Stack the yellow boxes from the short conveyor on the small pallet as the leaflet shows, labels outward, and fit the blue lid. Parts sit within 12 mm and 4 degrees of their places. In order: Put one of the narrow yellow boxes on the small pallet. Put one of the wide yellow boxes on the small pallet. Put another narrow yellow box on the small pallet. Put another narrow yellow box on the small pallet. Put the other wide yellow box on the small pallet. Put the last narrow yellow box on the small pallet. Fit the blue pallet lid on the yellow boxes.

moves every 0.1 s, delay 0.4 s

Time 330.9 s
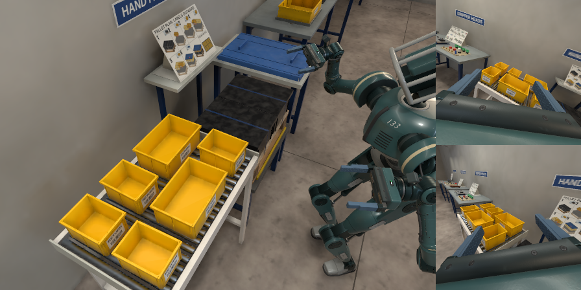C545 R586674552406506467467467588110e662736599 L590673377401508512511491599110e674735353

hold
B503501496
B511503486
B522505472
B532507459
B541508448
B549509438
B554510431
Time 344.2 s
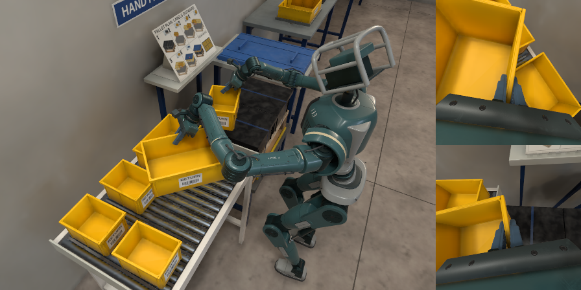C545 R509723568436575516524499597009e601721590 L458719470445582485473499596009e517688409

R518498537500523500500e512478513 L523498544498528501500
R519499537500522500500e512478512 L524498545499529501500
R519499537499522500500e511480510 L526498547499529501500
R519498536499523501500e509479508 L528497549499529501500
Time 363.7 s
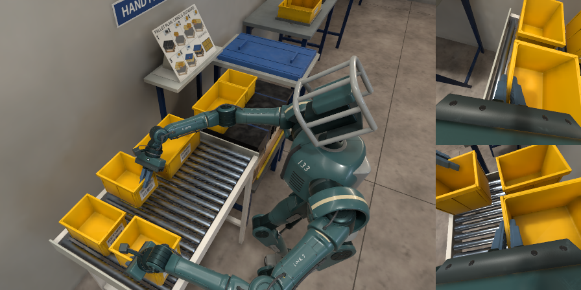C545 R427740431468574441412501548009e512707497 L428750357441576528544501590009e532710318

R523492555500524501500 L511472519
R526497561500528500500 L516479527501501500500
R527499564500529500500 L521485533501502499500
R528500564501529501500 L522489536500503499500
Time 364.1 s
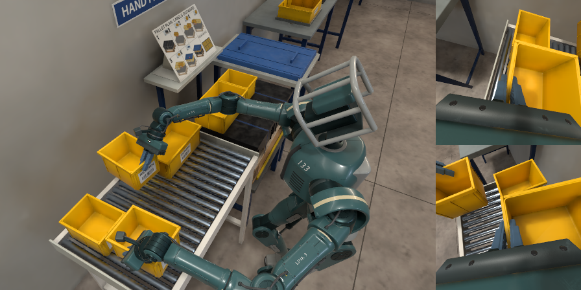C545 R430723439459574447421500561009e513698506 L429734359441576528544501590009e532704317

R528500565501529500500 L523494539
R528500566501529500500 L525498541501502500500e497495503
R529500566501529500500 L525500541501503500500
R530500566501530500500e535499524 L525500540501503499500
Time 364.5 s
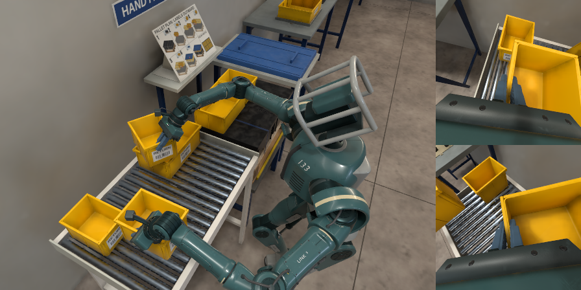C545 R441722466441574468453500588009e527695531 L437726371442576529546501589009e532700317

R530499566501530500500e535497521 L524499540501502499500
R531500566502530500500 L524499540501502500500
R532500567502530500500 L525500540501503499500
R532500566501530499500 L525499540501503499500
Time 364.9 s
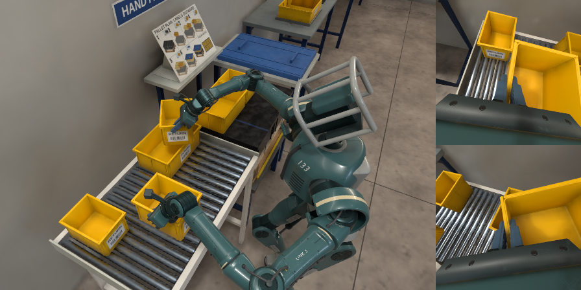C545 R454722494433574497496501600009e543695545 L447725389443576531549501587009e530698318

R532500566501530499500 L524499540501503499500
R533500566501530499500 L524500540
R534499566502530499500 L524499540501502500500
R534499565502530499500 L525499540501503500500
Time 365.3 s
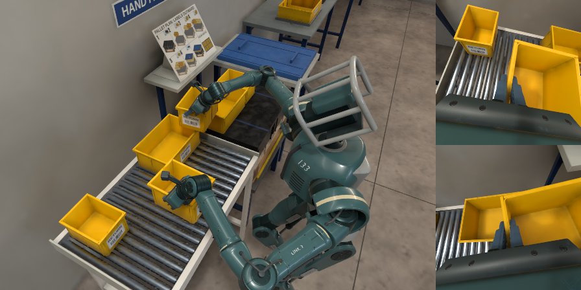C545 R468722522438573527540501591009e558695553 L457725406444576533551500586009e526698323

R535500564501530499500 L525500540500503499500
R535500563501530499500 L524500540500503499500
R536499563501530498500 L524499540
R536499562501530498500 L524499540501502500500
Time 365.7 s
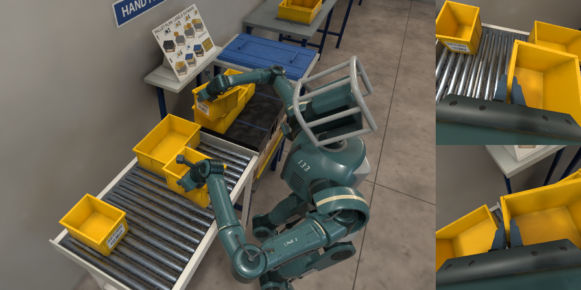C545 R482722551456574551577501564009e570696557 L468725424445576535554500584009e521697332

R535499560501530499500 L525499539501503499500
R535499560501530499500 L524499539501503499500e494495536
R536498559501530499500 L524499540501502500500e496492536
R536499558501529499500 L524500539501502500500e498493539
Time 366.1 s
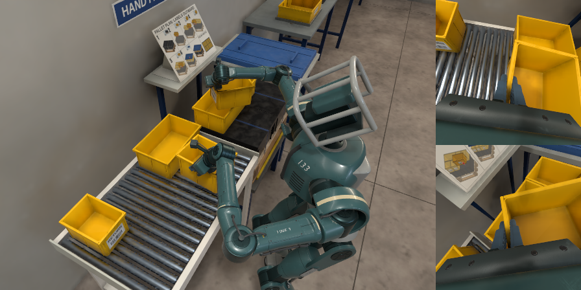C545 R497722578483574565597501524009e578697559 L478725442446576536557501582009e516696346

R534499557500529499500 L523500536501502499500e500498537
R532498554500528499500e474496495 L520498532501502499500
R528498545500524499500e471493493 L517499528501502500500
R522498535501518499500e471491492 L514499524501502500500
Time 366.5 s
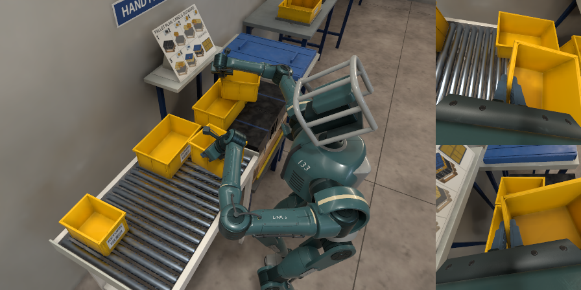C545 R513722604514574566598501478009e579696559 L489726459447576538559501580009e513693361

R511499518501509499500 L509500513
R503498505
R499498499500500498500 L501499499
hold
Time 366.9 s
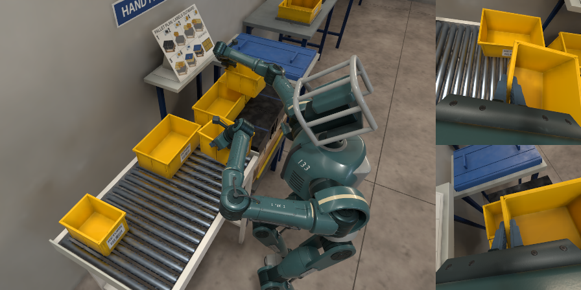C545 R526722626537575555582501442009e569696557 L497726473448576540561500579009e514691376

R499499499
R501499499499500499500 L501499500
B498498501
B496494502
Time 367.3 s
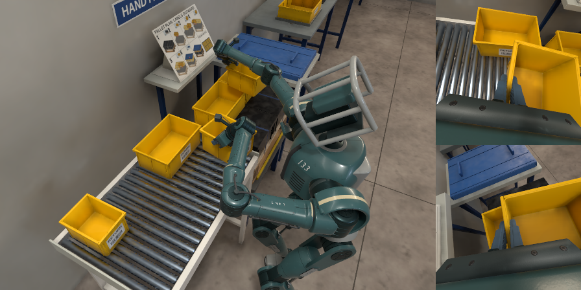C545 R527722629541574553579501438009e565695556 L498726475449576540562500578009e514691379

R500499500 B493489503
R500499500499500499500 B490485505
B487481507
B484478508
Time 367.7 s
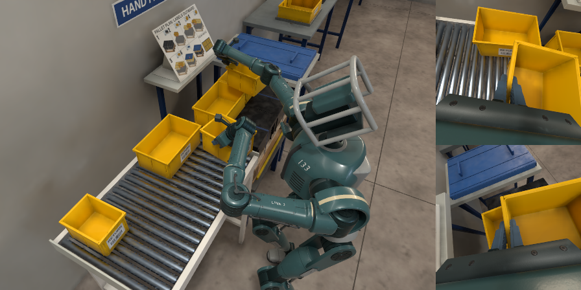C545 R527722630541574553579501438009e564694556 L499726475449576540562500579009e514692379

B482474509
R501500500 B480471510
B479469511
B477467511
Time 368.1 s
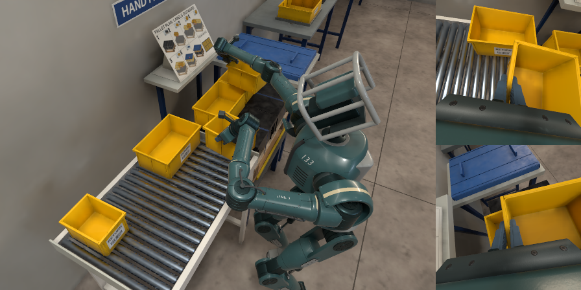C545 R528722636540574554580500440009e566694561 L502726481448576539561500580009e519692384

B476465512
B475463513
B474462513
B474461513
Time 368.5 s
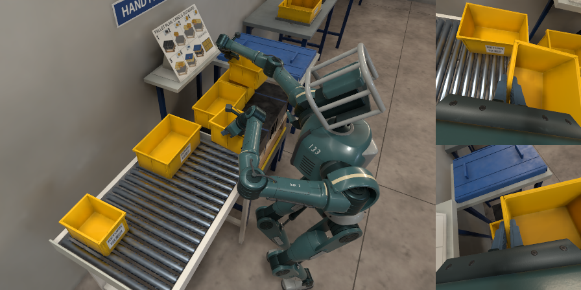C545 R530722647539574555582500442009e570694573 L509726491447576538558500581009e528692394

B474462513
B475463513
B476464513
B477465512
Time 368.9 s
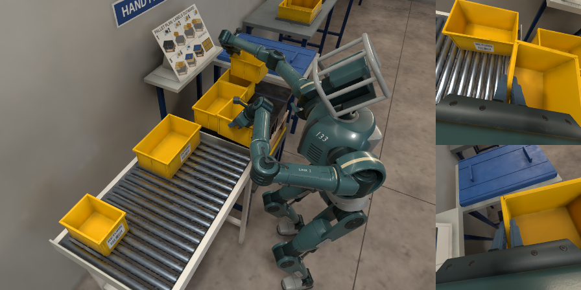C545 R532722661537574556584500445009e574694588 L517726504445576536555500584009e540692408

B477468512
B479470511
B481473510
B484476508
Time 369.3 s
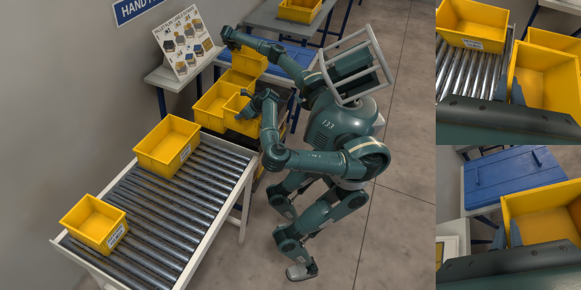C545 R533722674534574558586500449009e578694604 L524726518444576533551500586009e551692423

B486480507
B488483506
B491487504
B494491503
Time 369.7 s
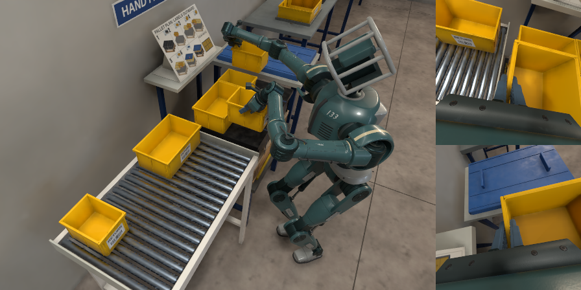C545 R534723685532574559587500451009e581694617 L530726528443576532549500587009e560692435

B497496502
hold
hold
hold
